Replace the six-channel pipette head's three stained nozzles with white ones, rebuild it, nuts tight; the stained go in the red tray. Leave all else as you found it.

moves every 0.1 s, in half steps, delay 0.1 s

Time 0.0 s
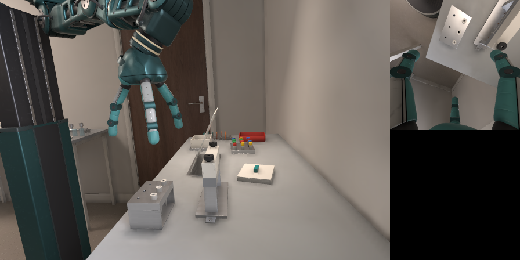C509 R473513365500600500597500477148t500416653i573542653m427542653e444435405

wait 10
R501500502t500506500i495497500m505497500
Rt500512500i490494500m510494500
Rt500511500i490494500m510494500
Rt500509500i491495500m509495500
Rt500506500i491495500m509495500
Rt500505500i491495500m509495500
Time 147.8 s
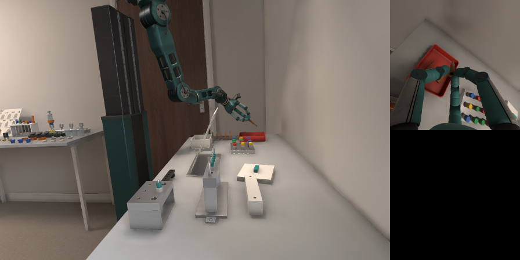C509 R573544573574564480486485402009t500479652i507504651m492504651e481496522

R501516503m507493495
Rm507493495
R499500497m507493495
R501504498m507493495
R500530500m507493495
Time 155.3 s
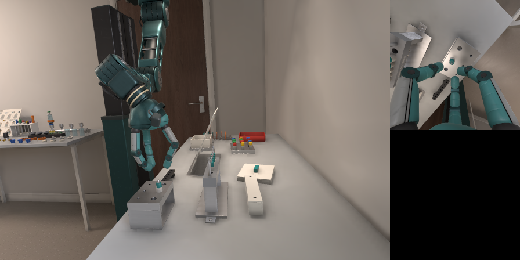C509 R468539385500600500401500512026t500465652i512507652m487507653e457483453

R502560501501500496500
R502558501499500494500
R502544501
R500526500
R500510500
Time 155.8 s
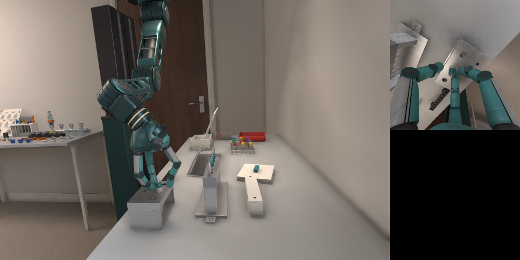C509 R469553385504600500401504512026t500465652i512507652m487507653e457482452

hold
hold
R500502500500502500500t500505500i497499500m503498500
R500500500t500511500
Rt500512500
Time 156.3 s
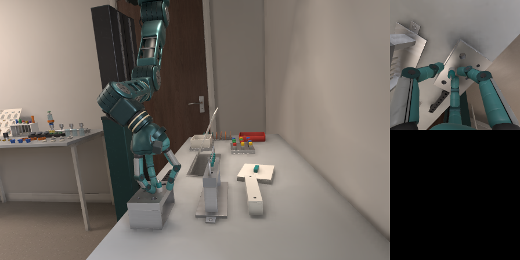C509 R469553385504600499401504513020t500470652i510506652m489506653e457482452

Rt500512500m499500500
Rt500512500
Rt500505500m502499500
Rt500501498i494497497m506497497
Rt500503496i489494493m511494494
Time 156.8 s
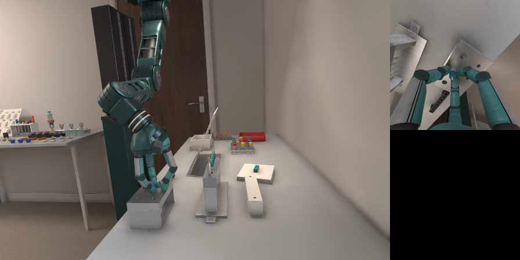C509 R469553385504600499401504513012t500480653i510506653m490506653e457482452

Rt500506496i487493492m512494493
R501500498500498500500i489494494m509495495
Rm508496496
Ri491495495m508496496
hold
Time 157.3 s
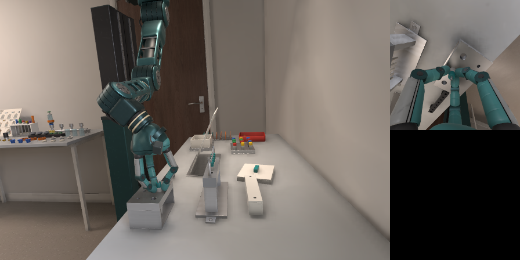C509 R469553385504600499401504512009t500480652i508504651m492505651e457482452

Rt500507497
hold
R502496501
R502486501
R500454500
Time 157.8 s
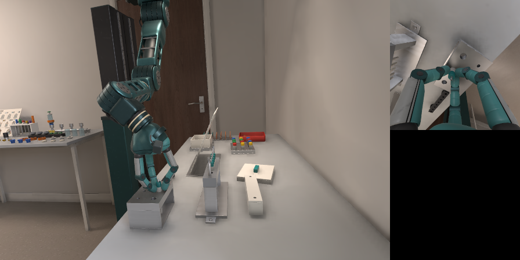C509 R469552385504600499401504512009t500480652i508504651m492505652e457482452

R500418500
R499402502
R503404502
R522416503502502501500i491494495
R547430506i491493495
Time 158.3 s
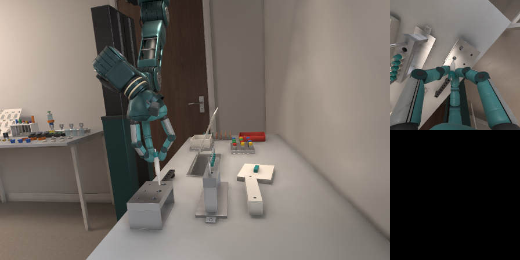C509 R471529386503600499401503513009t500480652i508504651m492505652e458483453

R574448509502502501500i491493495
R589460512501504503500i491493494m509496495
R595466514501504503500i491493494m509496495
R593470513501502503500i492493494m509496495
R585486510501502503500i492493494m509496495
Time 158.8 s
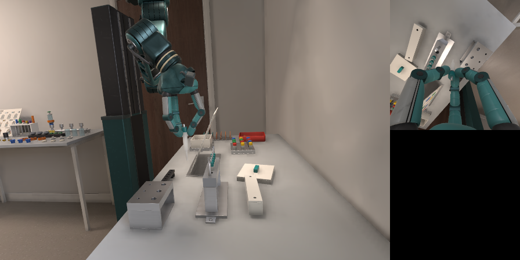C509 R493518389501600500401501515009t500480652i507504652m492505652e468483453

R574508509i492493494m509496496
R544540506500502500500i492493495m508496496
R515558503i492493495m508496496
R500542500i492493495
R498514499i491492494m508496495
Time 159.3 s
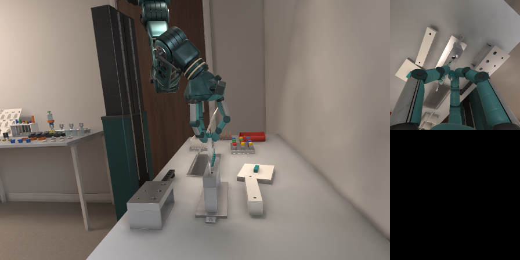C509 R504526390500600500401500517009t500480652i508504652m492505652e473484456

Ri491492494m508496496
Ri491492494m508496496
R499502502i491492494m508497496
R499506502i492492494m508496496
R499512502t501507497i492492494m508496496
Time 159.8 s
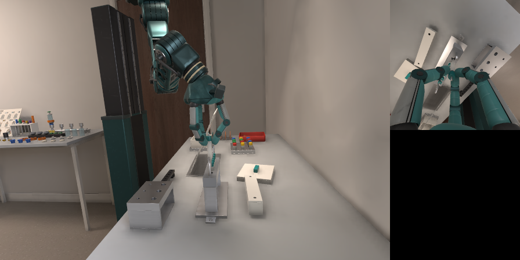C509 R503527390500600500401500517009t500480652i507504651m492505652e473484456

R499514502i492492494m508496496
R499512502i492492494m508496496
R500510500i492492494m508496496
R500508500i492492494m508497496
R502504501i492492494m508497496
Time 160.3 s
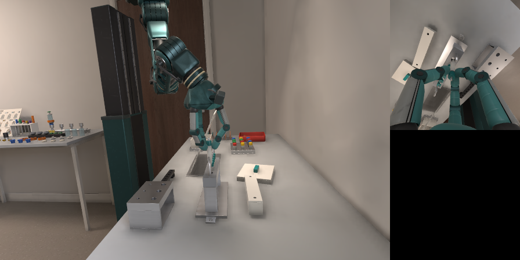C509 R503530390500600500401500517009t500480652i507504651m492505652e472485457

R502502501t501508497i492492494m508497496
R500500500t501508497i492492494m508497496
Rt501508497i492492494m508497496
R500502500t501507497i492492494m508497496
R500518500t501507497i492491494m508497496
R500536500t501508497i492491494m508497496
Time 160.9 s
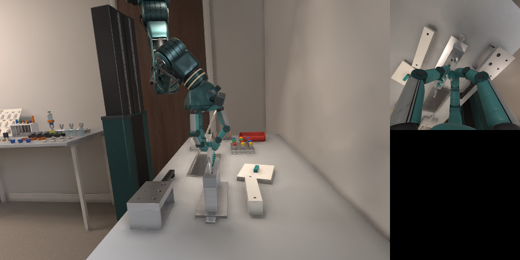C509 R503533391500600500401500517009t500480652i507504651m492505652e472485457

R499552497t501508497i492491494m508497496
R499560497t501508497i492491494m508497496
R498548499i492491494m507497496
R498530499t501508496i492491494m507497496
R500514500t501508496i492491494m507497496
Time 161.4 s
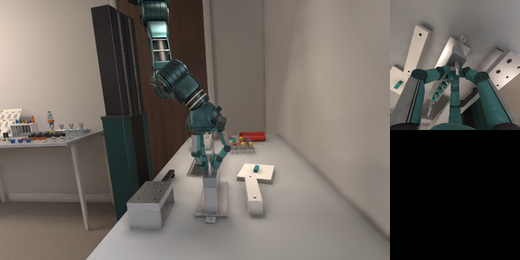C509 R503545390500600500401500517009t500480652i507504651m491505652e472485458

R500504500t501508496i492491494m508497496
Rt501507497i492491494m508497496
Rt501507497i492491494m508497496
Rt500497499i503501500m498501500
hold
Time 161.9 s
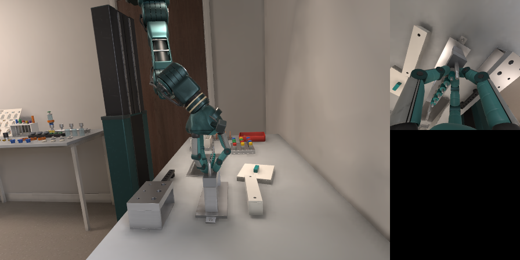C509 R503545390500600500401500517012t500478651i509505651m491505652e472486458

Rt500497499m497501500
Rt500496499i503501500m498501500
Rt500494500i502501500m499500500
Rt500492502i501500501
Rt500493502m501500501
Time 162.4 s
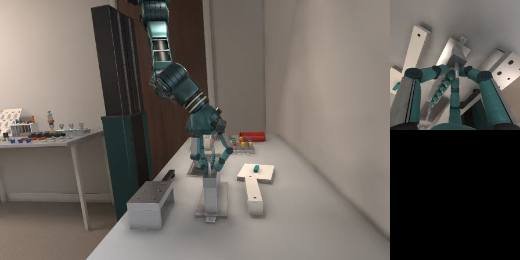C509 R503545390500600500401500517020t500471651i511506652m489507652e472486458

hold
hold
hold
R496498502t500504500i514508500m486508499
R493490503t500499500i518510500m482510499
R494462501t500499500m484509500
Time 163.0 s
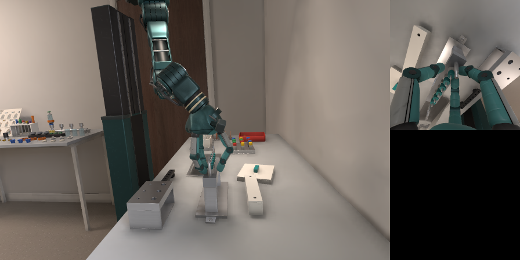C509 R502544390500600499401500517035t500469652i520512652m480512652e472486458

R495438504
R482444522
R465468547
R451498568
R441520578
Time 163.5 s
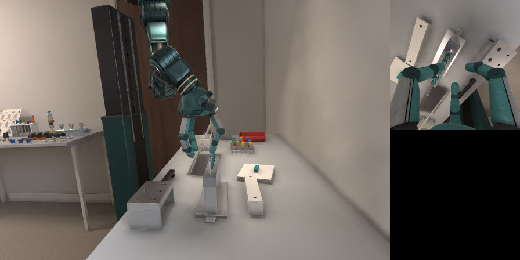C509 R494534401500600499401500517049t500467652i529517652m472516653e468491466

R439530582
R439532582
R440534580
R440532580
R440532580
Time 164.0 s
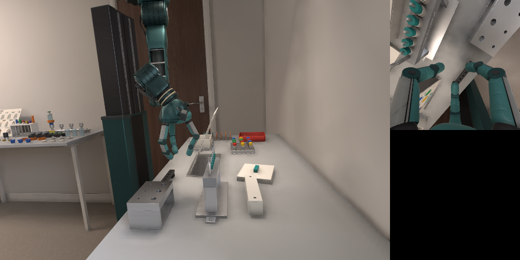C509 R479542421500600499401501516049t500467652i529517652m472516653e462498489

R442536577
R455552559
R471564538
R488546518502500501500
R497518505
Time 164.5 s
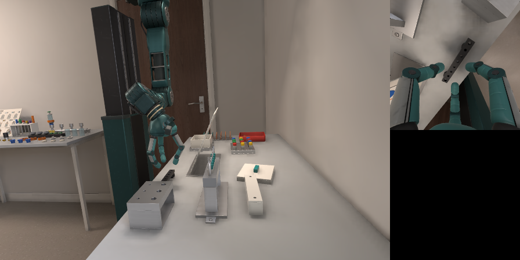C509 R469555434500600500401501516049t500467652i529517652m472516653e462500502

hold
hold
R493532500
R487562501500502500500
R492562502
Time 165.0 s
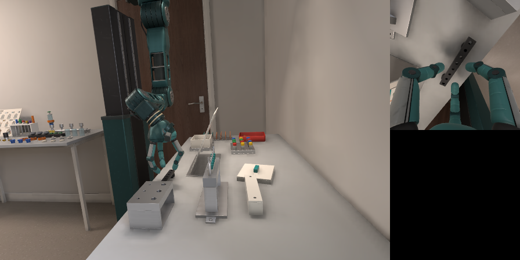C509 R467562434500600500401500517049t500467652i529517652m472516653e462500502

R498542499
R501520498
R502506501
hold
hold
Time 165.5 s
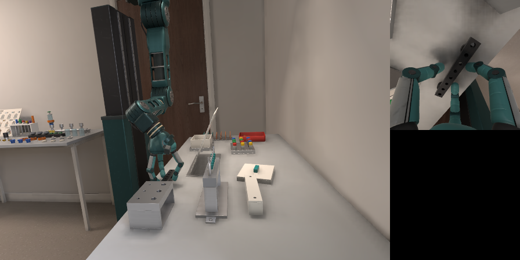C509 R467567434500600500402500517049t500467652i529517652m472516653e462500501

Rt500508500i493496500m506496500
Rt500508502
Rt500508502
Rt500510500
Rt500510499
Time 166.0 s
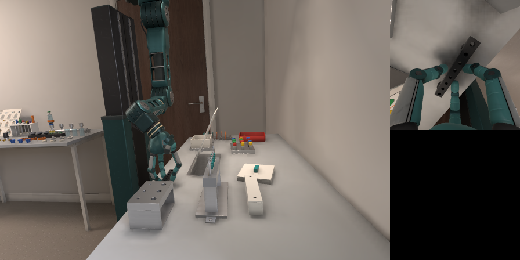C509 R467567434500600500402500517033t500477654i522513652m477513653e462500502

hold
Rt500510497m501499500
Rt500514495m502499499
Rt500516493m503498499
Rt500518492i498499500m504498499
Rt500520490i497498499m505497498
Rt500521489i496498499m506496498
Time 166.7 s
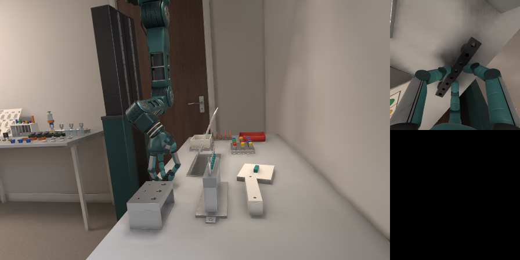C509 R467567434500600500402500517031t500482654i523513653m477513653e462500502

hold
R500496500
R500490500
R500486500
R502478497
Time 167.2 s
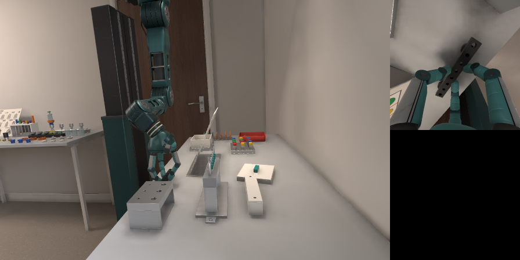C509 R467566434500600500402500517031t500483653i523513653m477513653e462500502

R512452489500498500500
R527428475500494500500
R547428460500490500500
R564440447500488500500
R570444441500492500500
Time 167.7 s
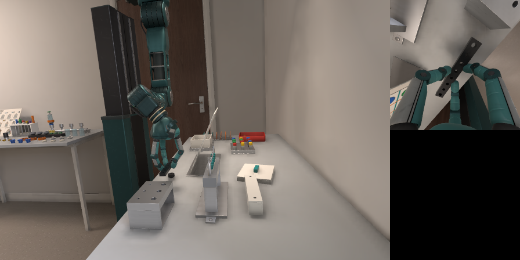C509 R475551428500600500401500512031t500483653i523513653m477513653e462499494

R571440442501496498500
R569438446501498498500
R568438447
R567440444500504500500
R566444443500508500500
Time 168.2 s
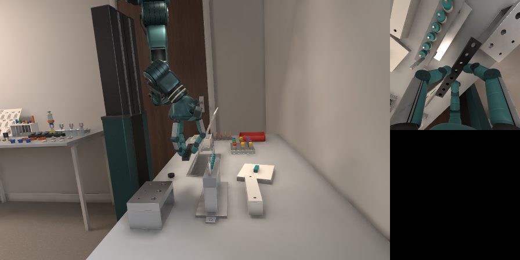C509 R493535413500600500400500509031t500483653i523513653m477513653e467495475

R561468447498510499500
R552492456498510499500
R530508474
R508514491
hold
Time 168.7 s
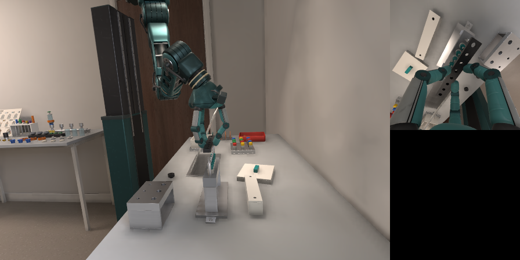C509 R506531402499600500401499516031t500483653i523513653m477513653e472490467

hold
R500500500
hold
hold
R503506499
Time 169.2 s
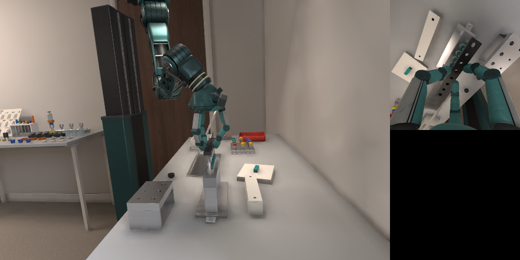C509 R506532402500600500401500516031t500483653i523513653m477513653e472491467

R503512499500502500500
R502522501
R500530500
R500528500
R500520500
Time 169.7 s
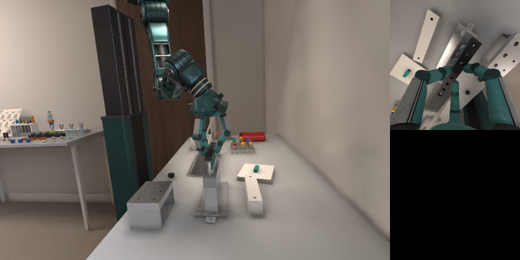C509 R506537402500600500401500517031t500483653i523513653m477513653e472491468

R500516500
R500514500t500502499i498499499
R500508500t500503498i497498499
Rt500505497i496498498
Rt500509495i496498498m504498498
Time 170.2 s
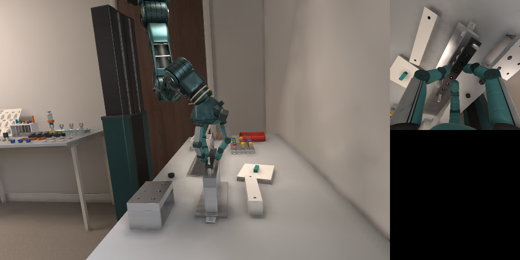C509 R506540402500600500401500517031t500480654i523513653m478513653e472491468

Rt500513494i495497498m503498499
Rt500511496i497498499m502499499
R502502501t500503499i499499500m501499500
Rt500499500i501500500m501500500
Rt500498500i501501500m499500500
Rt500498500i502501500m498501500
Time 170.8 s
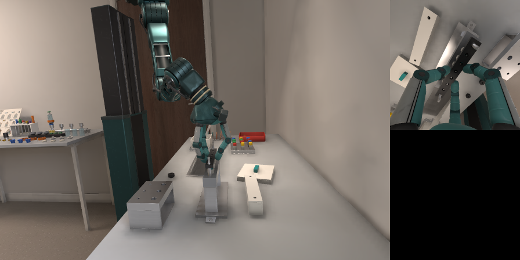C509 R506540402500600500401500517032t500480653i523513652m477513653e472491468

Rt500497500i503501500m497501500
R501496498t500493500i505503500m495503500
R501460498t500487500i511506500m490506500
R506426499t500484499i516509499m484509499
R527440497t500485499i513507500
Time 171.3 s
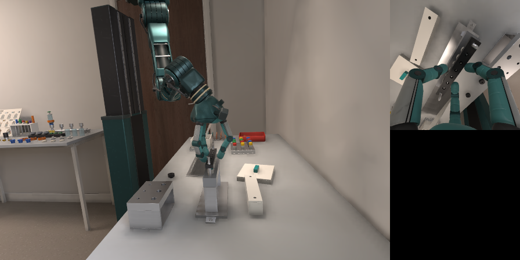C509 R506535402500600500401500517051t500469653i531518653m469518653e472491467

R553478493i506503500m494503500
R574522491500502500500i500500501m501500500
R584552487500502500500i498499500
R583570489i498499500
R576576489500498500500
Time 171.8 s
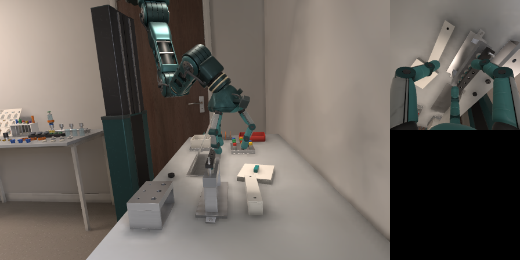C509 R523537400499600500402499518071t500457652i539522653m462522652e481487462

R553584493
R532582496
R513554499
R503520499
hold
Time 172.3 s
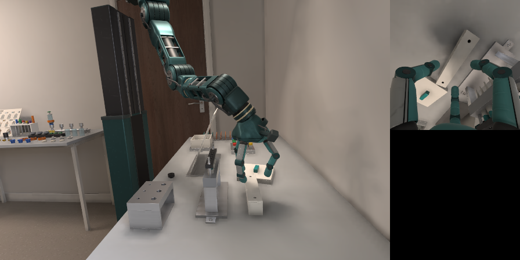C509 R534555398499600501401499517071t500457652i538522653m462522652e487482458

hold
R493534500
R488566499
R494562498
R501540498
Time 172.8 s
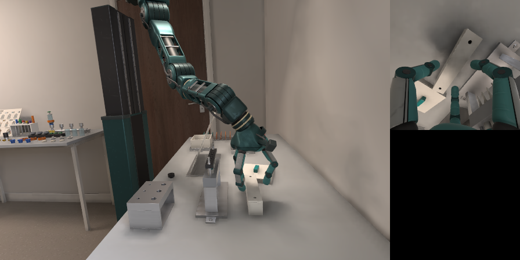C509 R532565398499600500401499517071t500457652i538522653m462522652e488479454

R504520501498500499500
hold
hold
hold
Rt500510500i491495500m509495500
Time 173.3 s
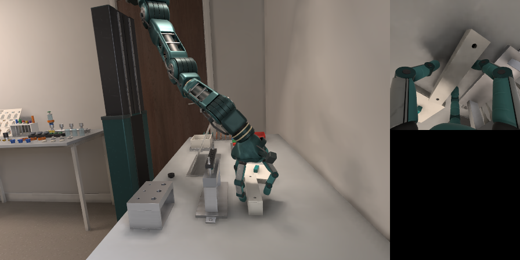C509 R533567398500600500401500517071t500457652i538522653m462522652e489477453

Rt500510502
Rt500510502
R500500500t500511500i496498500
Rt500514499
Rt500515498m501499500
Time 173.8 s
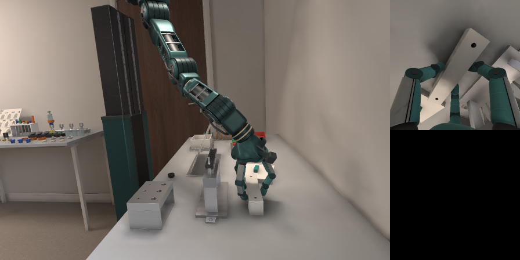C509 R533567398500600500401500517049t500470654i530517653m470517652e489477453

Rt500516496i497498499m503499500
Rt500519494i496498499m504498500
Rt500522491i494497498m506497499
Ri493496498m507496499
Rt500523490i492495497m508495498
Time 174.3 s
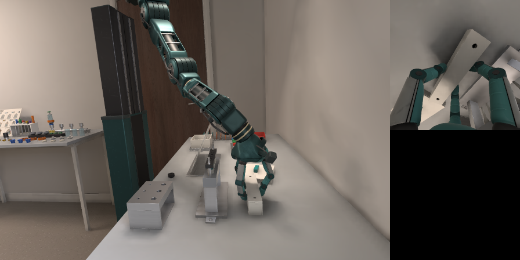C509 R533567398500600500401500517048t500473655i530517653m470517653e489477453

Ri490494497m510494498
hold
R500496500
R500490500
R500486500
R500480500
R496452499500502500500
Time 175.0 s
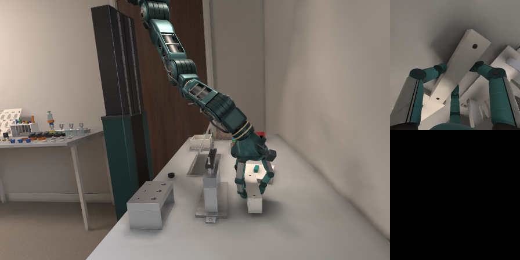C509 R533565398500600500401500517047t500473655i530517653m470517654e488480455

R487422501500504500500
R472408502500508500500
R459406503500512500500
R449410506500504500500
R446416509502492501500
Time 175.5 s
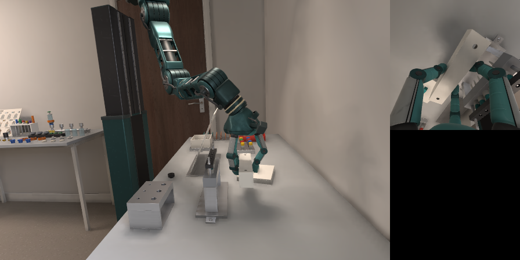C509 R526544399500600499403501523047t500473655i530517653m470517654e480488464

R442422511502478501500
R439428514502470501500
R443440512502478501500
R451454508500496500500
R462482503500510500500
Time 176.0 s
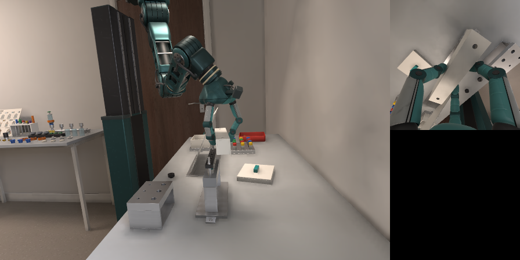C509 R511525402500600499400500507047t500473655i530517653m470517654e474489464

R470512501502518501500
R483524500502514501500
R494520498
R501512498500502500500
hold
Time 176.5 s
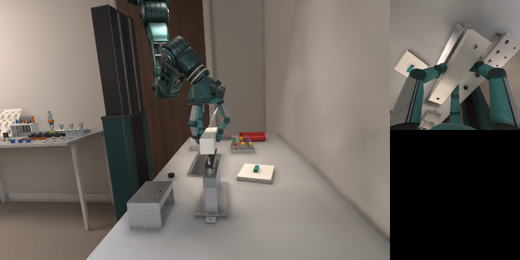C509 R505528402500600500401500516047t500473655i530517653m470517654e472490466

hold
R499500502
hold
R502502501
R503506499500498500500
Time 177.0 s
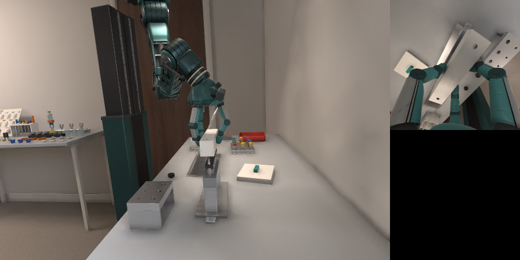C509 R505528402500600500401500517047t500473655i530517653m470517654e472490466

R503520499
R502534501
R500542500
R500542500
R500534500
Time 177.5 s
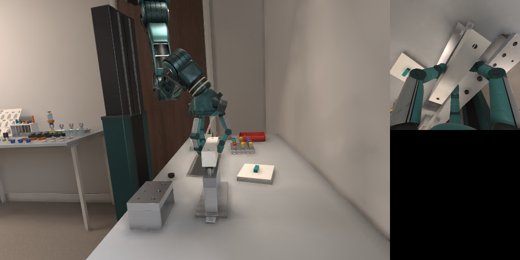C509 R506537402500600500401500516047t500473655i530517653m470517654e472491468

R500524500
R500516500
R499514502
R500510500
R500504500
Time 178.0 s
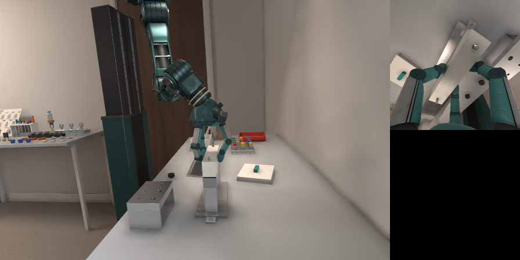C509 R505542402500600500401500516047t500473655i530517653m470517654e472491468

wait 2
R500502500t500514495i494497499m506497499
Rt500502499i499499500m501499500
Rt500499500i501500500m499500500
Rt500499500i501501500m498501500
R502502501t500499500i502501500m498501500
R502498501t500499500i503502500m497502500
R502476501t500492498i507504499m494504499
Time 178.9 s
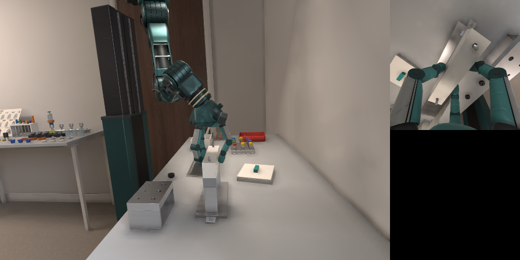C509 R505542402500600500401500516053t500469655i532518653m468518654e472491469

R500452500t500490497i509505499m493504499
R501442498t500494498i505503500m497502499
R494444501t500499499i501500500m501499499
R474456509502504501500t500502500i497498500m504498500
R450474519502510501500i495497500m504497500
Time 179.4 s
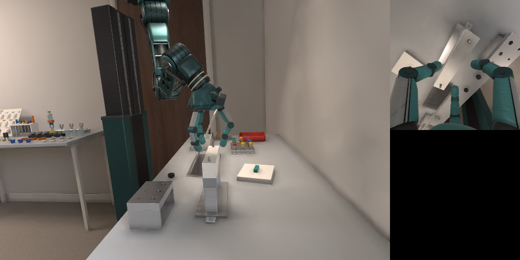C509 R503529403500600500401500517065t500462653i538522652m465520652e471491467

R429506529500512500500i495497500
R416532534500514500500i496498500
R416548537500514500500
R422558536500512500500
R429566536500510500500
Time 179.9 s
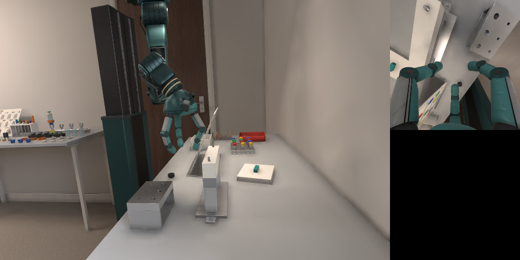C509 R483537412500600500404500529059t500463653i533519652m467519653e463496480

R435570535502510501500
R436574536502512501500
R441574532499510502500
R459578525499506502500
R477576513
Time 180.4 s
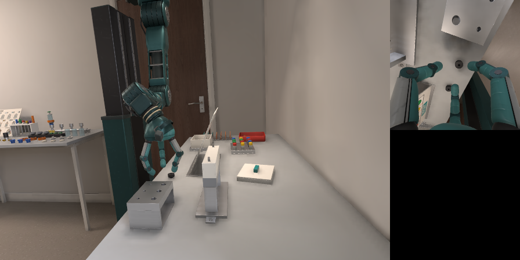C509 R467557420500600500407500537058t500463653i533519652m467519653e461499492

R489550505
hold
hold
R502498501500502500500
hold
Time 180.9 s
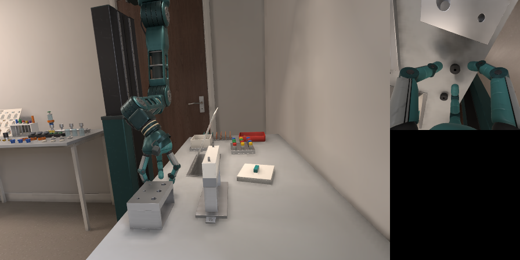C509 R466564421500600500407500538058t500463653i533519652m467519653e460499492

hold
R500516500t500503500i498499500m502499500
R499530502t500506500i496498500m504497500
R499532502i496498500
R500526500t500506500i496498500m504497500
